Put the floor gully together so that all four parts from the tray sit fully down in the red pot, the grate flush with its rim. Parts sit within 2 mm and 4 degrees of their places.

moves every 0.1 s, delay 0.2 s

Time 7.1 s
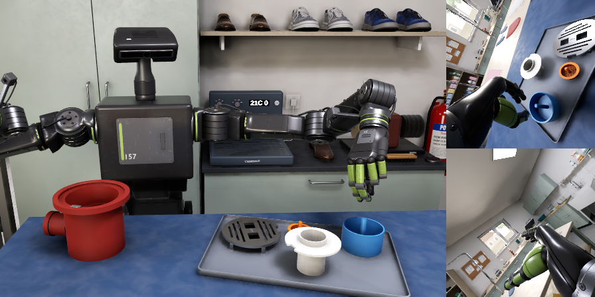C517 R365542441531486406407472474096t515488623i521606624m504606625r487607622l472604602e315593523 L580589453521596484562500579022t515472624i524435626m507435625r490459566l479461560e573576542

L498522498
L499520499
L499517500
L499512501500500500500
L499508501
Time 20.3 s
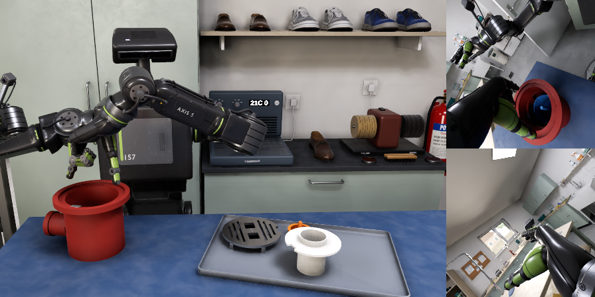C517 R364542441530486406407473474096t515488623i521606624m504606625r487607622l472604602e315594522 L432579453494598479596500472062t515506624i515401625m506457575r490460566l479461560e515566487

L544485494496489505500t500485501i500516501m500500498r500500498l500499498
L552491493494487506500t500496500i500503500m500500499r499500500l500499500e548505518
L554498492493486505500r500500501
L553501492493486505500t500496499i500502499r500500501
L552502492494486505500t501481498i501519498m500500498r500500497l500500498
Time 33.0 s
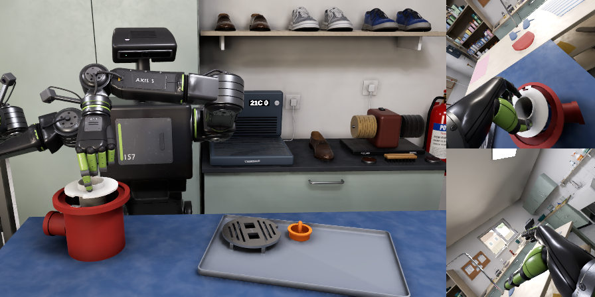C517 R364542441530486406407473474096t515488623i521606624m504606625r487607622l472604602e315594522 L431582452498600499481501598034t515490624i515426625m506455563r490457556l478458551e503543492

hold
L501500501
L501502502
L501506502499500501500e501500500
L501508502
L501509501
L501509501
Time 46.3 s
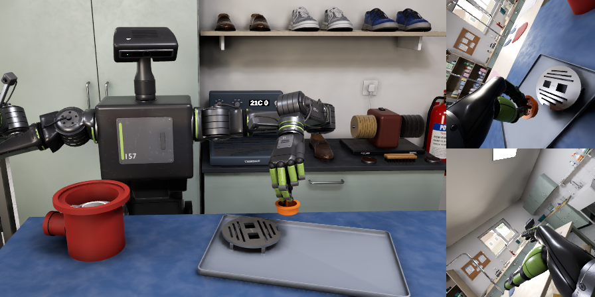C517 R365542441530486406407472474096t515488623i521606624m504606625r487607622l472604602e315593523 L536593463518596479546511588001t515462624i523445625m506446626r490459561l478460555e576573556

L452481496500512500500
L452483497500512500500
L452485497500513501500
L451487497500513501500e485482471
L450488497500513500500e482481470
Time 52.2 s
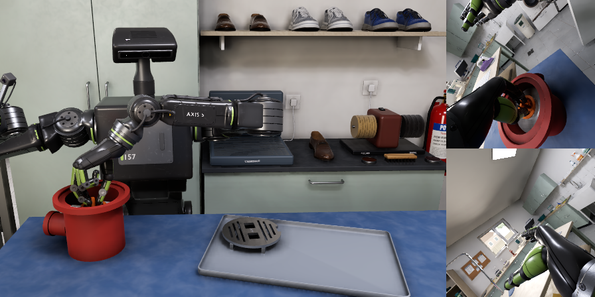C517 R364542441530486406407473474096t515488623i521606624m504606625r487607622l472604602e315594523 L431593453496598482597508523009t515466625i524442625m506443626r490458560l479460554e527557493

Lr499500502l500501503
hold
Lr500500502
L501497501
L501495501r500501501
L501492501r500501501
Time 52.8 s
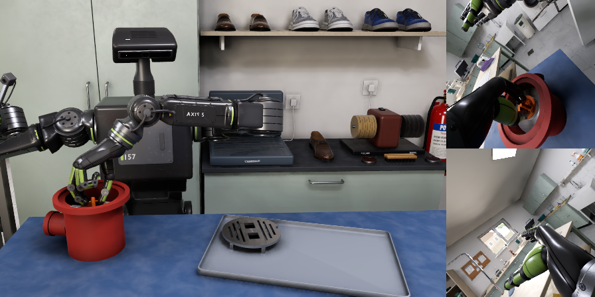C517 R364542441530486406407473474096t515488623i521606624m504606625r487607622l472604602e315594523 L431593453496598482597508523018t515470625i524437625m506437626r490459564l479461559e527557493

L501488501
L500483501r500501501
L500480502
L501479502
L501482501e497490502
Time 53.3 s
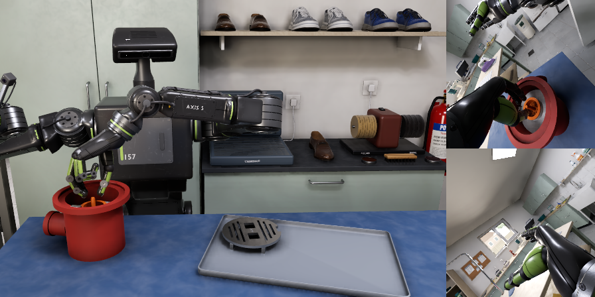C517 R364542441530486406407473474096t515488623i521606624m504606625r487607622l472604602e315594523 L431587453496598482597508523018t515470625i524437625m506437626r490460566l479461559e526555493

L501487501
L501493501
L501497501
hold
hold
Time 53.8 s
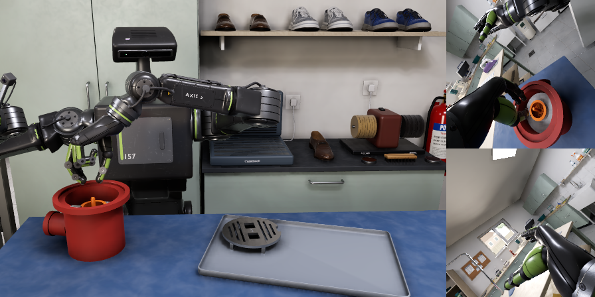C517 R364542441530486406407473474096t515488623i521606624m504606625r487607622l472604602e315593523 L431580453496598482597508523018t515470625i524437625m506437626r490460566l479461559e525551494

hold
Lt499504501i499494502m500504497
Lt499517502i498480503m499515485
Lt500532501i497468501m499518468
Lt500536498i494466497m500514459
Lt501527496i495477495m501504470
Li494489497m501501485
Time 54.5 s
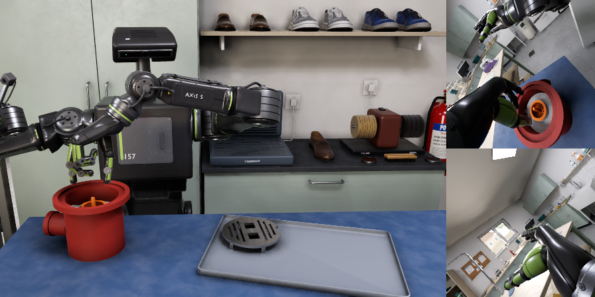C517 R364542441530486406407473474096t515488623i521606624m504606625r487607622l472604602e315594523 L431580453496598482597508523044t515492627i522411628m505455601r490460566l479461559e525551494

Lm501501494
Li498499500m500500495
L501498501t500495501i500505501
L502494501499499501500t500489501i500512501
L506489502499496501500t500485501i500516501
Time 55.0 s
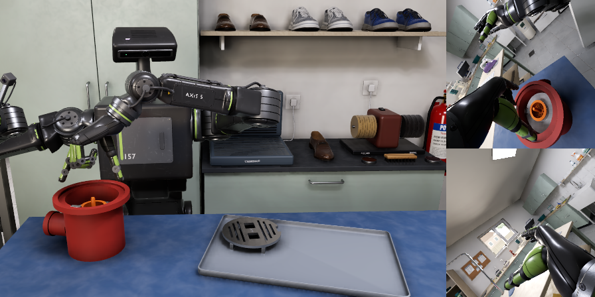C517 R364542441530486406407473474096t515488623i521606624m504606625r487607622l472604602e315593523 L431580453496598482597508523071t515512623i515395624m506457576r490460566l479461559e525551494

L519487503498492503500t500487500i500514500
L532488504496488505500t500488500i500513500
L539494505495486507500t499487500i500513500e540498524
L540500506494485508500t500487500i500513500
L538504506494485508500t500489500i500511500
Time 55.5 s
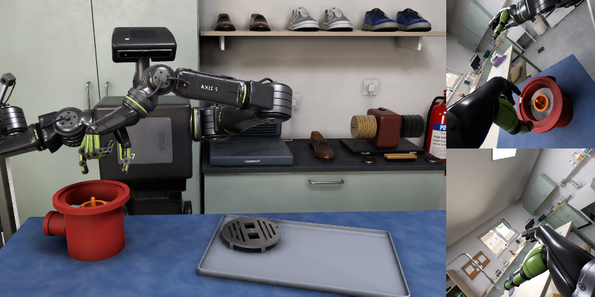C517 R364542441531486406407472474096t515488623i521606624m504606625r487607622l472604602e315593523 L441575454493597476592515537040t515492624i515417625m506456575r490460566l479461559e533549498

L537506505495485507500t500491500i500505500
L536507505496485506500t500497500
L537508505497484506500t501494498i501510498m500500499r500499499
L537509505498483505500t500497500i500502500m501500500r500499500
L538509505500483503500t501489498i501511498m500500499r500500499e520507525
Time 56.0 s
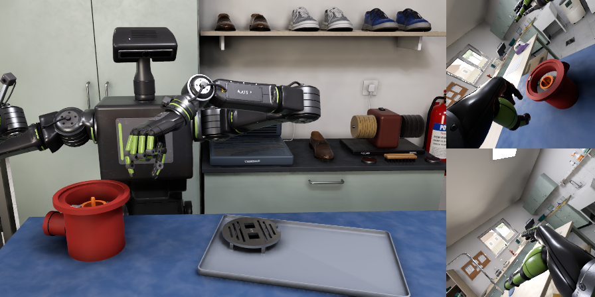C517 R364542441531486406407472474096t515488623i521606624m504606625r487607622l472604602e315593523 L461578456489593464575532559021t515478624i515428625m506456574r490460566l479461559e553553513

L537509504501483503500t499500501i499497501m500500501r500500501e517506524
L536509504501483503500t501491498i501509498m500500499r500500499l500500499
L536510504502483502500t499505501i499494501m500500501r500500501l500500501
L537510503502483502500
L536510503504483502500t499506501
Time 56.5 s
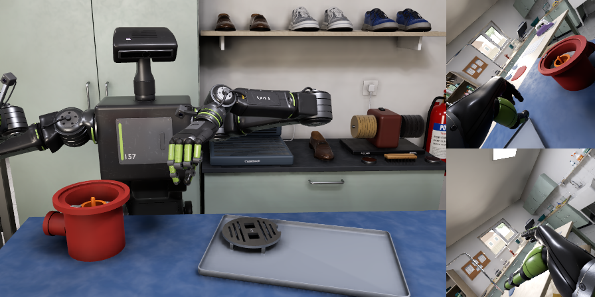C517 R364542441531486406407472474096t515488623i521606624m504606625r487607622l472604602e315594523 L482584458494592461549537579008t516470623i516437624m506457574r490460565l478461559e565559527

L534510503506483502500
L533511502508484501500
L532511502509485501500
L530512502510486501500e503499509
L529513501511487501500e502500506
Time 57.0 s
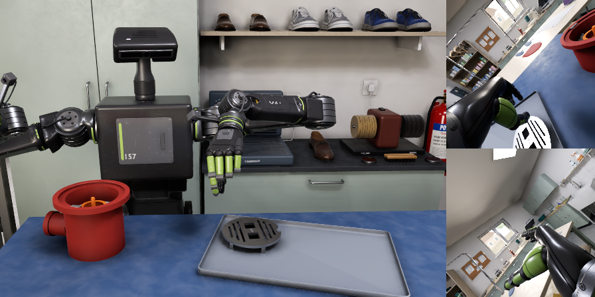C517 R364542441531486406407472474096t515488623i521606624m504606625r487607622l472604602e315594523 L501590460501596470520529594017t515476624i515431625m506457575r490460566l478461560e570563536

L527515501512487502500e503504504
L525519501511487503500e502505503
L519521500509489502500
L513521501506491502500
L506517501503494501500
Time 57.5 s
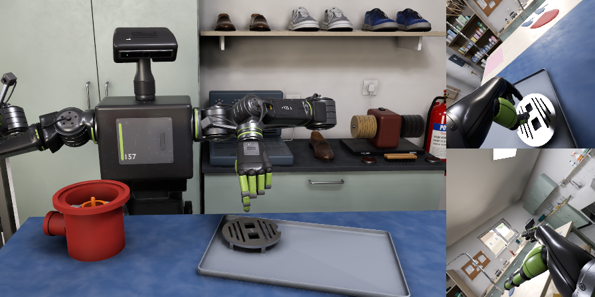C517 R364542441531486406407472474096t515488623i521606624m504606625r487607622l472604602e315594523 L516599461501600491495509599017t515476624i515431625m506457575r490460566l478461560e571565540

L502511501501497500500
L500506500501499500500
L500502500
hold
hold
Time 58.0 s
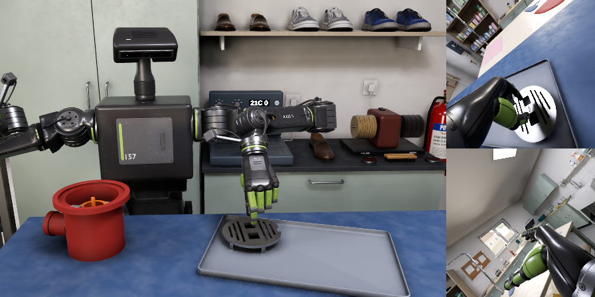C517 R364542441530486406407472474096t515488623i521606624m504606625r487607622l472604602e315594523 L518607461500600496487504599017t515476624i515431625m506457575r490460566l478461560e572567539

hold
hold
hold
L499499500
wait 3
L500503500
L500508500
L501514500
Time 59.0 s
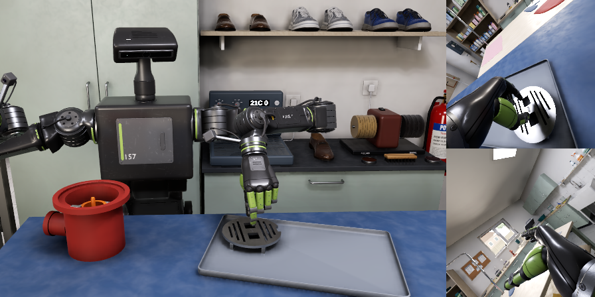C517 R364542441530486406407472474096t515488623i521606624m504606625r487607622l472604602e315594523 L518607461500600496487504599017t515476624i515431625m506457575r490460566l478461560e571567539

L501518501
L500516501
L500511501
L500505500
L500502500
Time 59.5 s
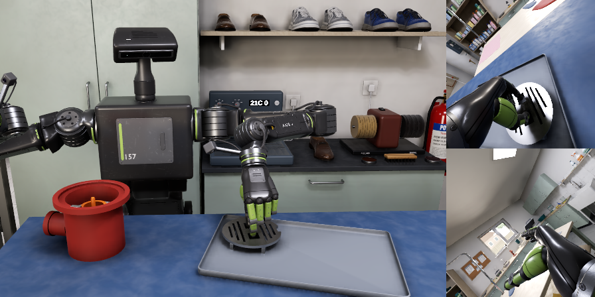C517 R364542441531486406407472474096t515488623i521606624m504606625r487607622l472604602e315594523 L518614461500600496487504599017t515476624i515431625m506457575r490460566l478461560e572570539

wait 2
L500499501
hold
Lt500495500i500504500
hold
Li500504500
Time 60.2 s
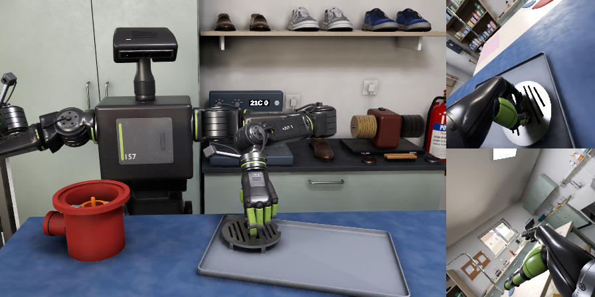C517 R364542441530486406407472474096t515488623i521606624m504606625r487607622l472604602e315594523 L518616461500600496487504599017t515475624i515431625m506457575r490460566l478461560e572570539

Lt500501500i500504500
Li500504500
Li500505500
Li500505500
Li500503500
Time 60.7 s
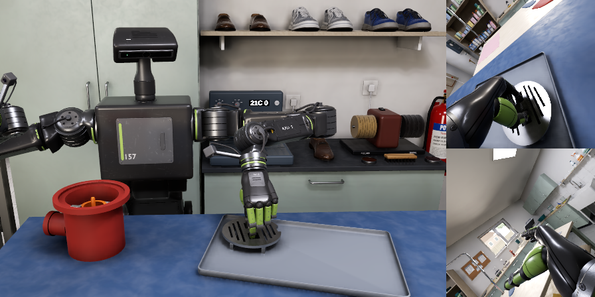C517 R364542441530486406407472474096t515488623i521606624m504606625r487607622l472604602e315594523 L518616461500600496487504599012t515473624i515437625m506457575r490460566l478461560e572570539

Lt501495499i501505498m500500499r500500499l501500499
Lt501489498i502510497m500500497r500500497l501500497
Lt501485496i502513495
Lm500500497r500500497l501500497
Lt501486496i502514495m500500497r500500497l501499497
Lm500500497r500500497
Lm500500497r500500497l500500498
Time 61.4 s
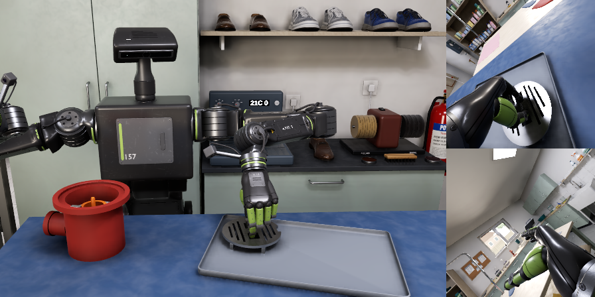C517 R364542441530486406407472474096t515488623i521606624m504606625r487607622l472604602e315594523 L518616461500600496487504599008t515471624i516440625m506456572r490460563l479461557e572570539

Lm500500497r500500497l500500498
L500497501
L500495501m500500497r500499497l500499498
L500488501500502500500
L499479500500506500500m500500497
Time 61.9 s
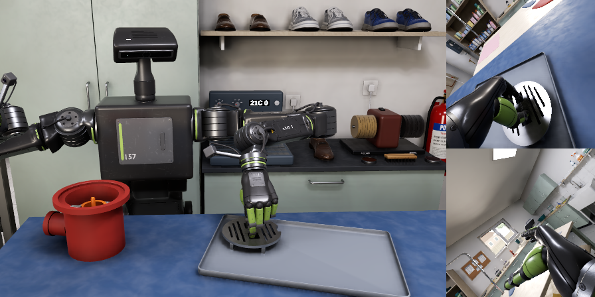C517 R364542441530486406407472474096t515488623i521606624m504606625r487607622l472604602e315594523 L518616461500600497487504599008t515471624i516440625m507456567r490460559l479460553e572570539

L495471500500511500500
L490465500499514500500m500499498r499499499l500499499e499488501
L483466500499517500500e496485496
L478470499500518500500
L474475499500518500500r500498499
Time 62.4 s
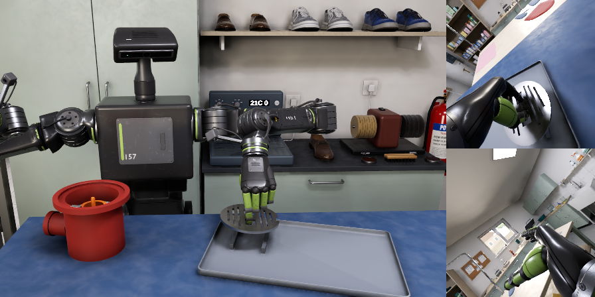C517 R365542441530486406407472474096t515488623i521606624m504606625r487607622l472604602e315594523 L516605460500600496502504600009t515472624i516440625m507456564r490459557l479459552e572567539

L472478498500518500500
L471482498500518500500
L471485499500518501500
L472486499500518501500
L472487499500518500500
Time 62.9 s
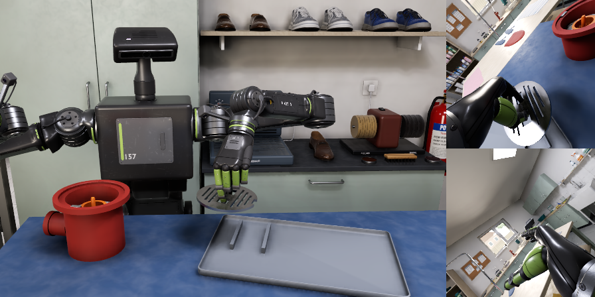C517 R364542441530486406407472474096t515488623i521606624m504606625r487607622l472604602e315594523 L502593459499600497536503593009t515471624i516440625m507455563r490457556l478459551e568561532

L471489499500518500500
L471490499500518501500e488495482
L472490499500518501500e486493482
L472490499500518500500
L471490499500518500500
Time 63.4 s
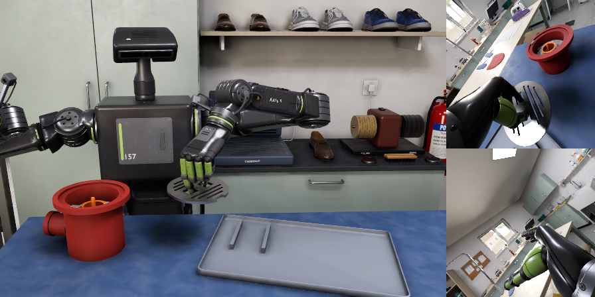C517 R364542441530486406407472474096t515488623i521606624m504606625r487607622l472604602e315594523 L486587458498600497566503575009t515471624i516440625m507455563r490457556l478459551e561558521

L471491499500518501500
L472492499500517501500
L471492499499517501500
L470493499500518500500
L470493499500518500500e473498478
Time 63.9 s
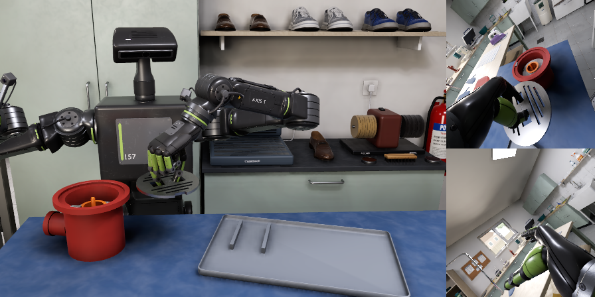C517 R364542441530486406407473474096t515488623i521606624m504606625r487607622l472604602e315594523 L470583457497600499587503548009t515471624i516440625m507455563r490457556l478459551e551557509

L469494499500518501500e472498480
L469494499500518501500
L468495499500518500500
L467496499499518500500
L466498499499517500500
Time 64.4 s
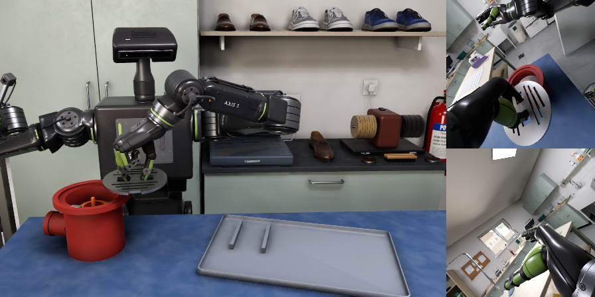C517 R364542441530486406407473474096t515488623i521606624m504606625r487607622l472604602e315594523 L452581455497600500599503516009t515471624i516440625m507455563r490457556l478459551e536557497

L467499499500516500500
L473502500500513501500e467502489
L481504500500509501500e477501494
L490504500499506500500
L495504501499503500500
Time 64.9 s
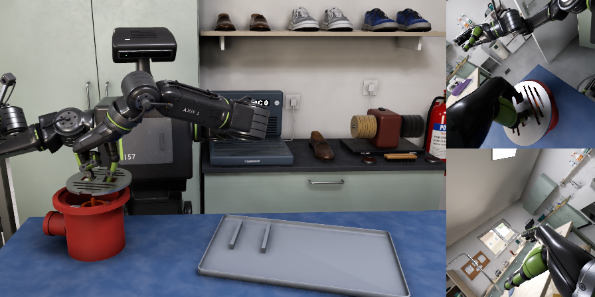C517 R364542441530486406407473474096t515488623i521606624m504606625r487607622l472604602e315594523 L434582454497600501599503485009t515471624i516440625m507455563r490457556l478459551e516559488

L499502501
hold
hold
L501498502
hold
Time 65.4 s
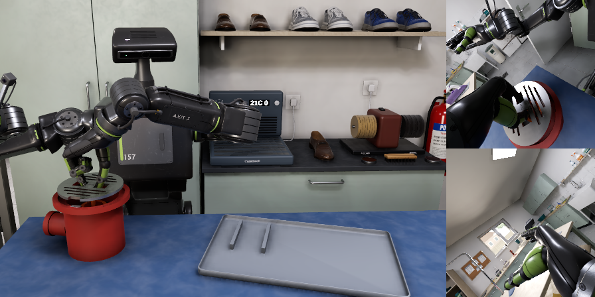C517 R364542441531486406407473474096t515488623i521606624m504606625r487607622l472604602e315594523 L431584453497600500598503479009t515471624i516440625m507455563r490457556l478459551e512560487

hold
hold
hold
hold
L502497502
